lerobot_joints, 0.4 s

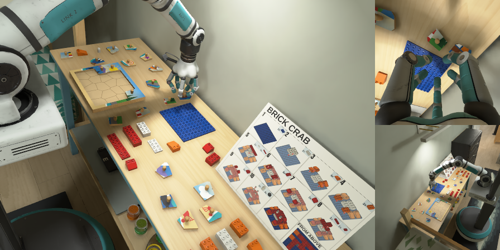R joints -14 59 72 0 49 39, 694 160 89, 0 0 -100, 91 -42 0, 46, tips 0 -31 147, 30 -10 146, 19 25 147, -18 25 147, -30 -9 147. Torso joints 715. Base. Camera 66 -612 792, 50 55 -67, 82 -55 16
{"j1.pos": -14.0, "j2.pos": 58.9, "j3.pos": 72.4, "j4.pos": 0.2, "j5.pos": 48.7, "j6.pos": 38.6, "grip.pos": 29, "thumb_x.pos": 0.0, "thumb_y.pos": -31.3, "thumb_z.pos": 146.9, "index_x.pos": 30.0, "index_y.pos": -9.9, "index_z.pos": 146.4, "middle_x.pos": 18.8, "middle_y.pos": 25.2, "middle_z.pos": 146.7, "ring_x.pos": -18.3, "ring_y.pos": 25.0, "ring_z.pos": 146.8, "little_x.pos": -29.7, "little_y.pos": -9.4, "little_z.pos": 147.0, "t1.pos": 715.3, "forward.pos": 0.0, "left.pos": 0.0, "turn_left.pos": 0.0}

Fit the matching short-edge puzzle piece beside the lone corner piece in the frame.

{"j1.pos": -14.3, "j2.pos": 58.7, "j3.pos": 73.1, "j4.pos": 0.2, "j5.pos": 48.0, "j6.pos": 39.3, "grip.pos": 28, "thumb_x.pos": 0.0, "thumb_y.pos": -29.4, "thumb_z.pos": 146.9, "index_x.pos": 28.4, "index_y.pos": -9.4, "index_z.pos": 146.4, "middle_x.pos": 17.8, "middle_y.pos": 24.2, "middle_z.pos": 146.7, "ring_x.pos": -17.3, "ring_y.pos": 23.5, "ring_z.pos": 146.8, "little_x.pos": -27.8, "little_y.pos": -8.9, "little_z.pos": 147.0, "t1.pos": 715.2, "forward.pos": 0.0, "left.pos": 0.0, "turn_left.pos": 0.0}
